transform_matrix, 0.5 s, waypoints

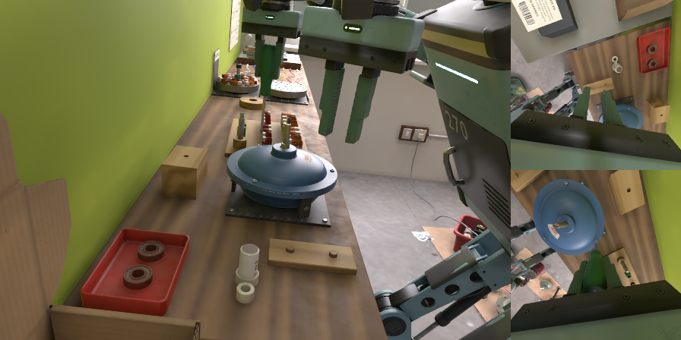R 490 -125 241, 0 0 -100, 97 -24 -1, 27. L 399 268 258, 1 -1 -100, 87 -50 1, 22. Base. Camera 484 689 387, 1 -91 -42, -99 -5 9
right matrix: 0.238 0.971 -0.005 0.490 0.971 -0.238 0.004 -0.125 0.002 -0.006 -1.000 0.241; gripper: 0.027
left matrix: 0.499 0.866 0.011 0.399 0.866 -0.499 -0.008 0.268 -0.001 0.014 -1.000 0.258; gripper: 0.022
base: 0.000 0.000 0.000

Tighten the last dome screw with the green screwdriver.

right matrix: -0.751 0.660 -0.006 0.493 0.660 0.751 0.008 -0.125 0.009 0.002 -1.000 0.240; gripper: 0.000
left matrix: 0.499 0.866 0.011 0.399 0.866 -0.499 -0.008 0.268 -0.001 0.013 -1.000 0.258
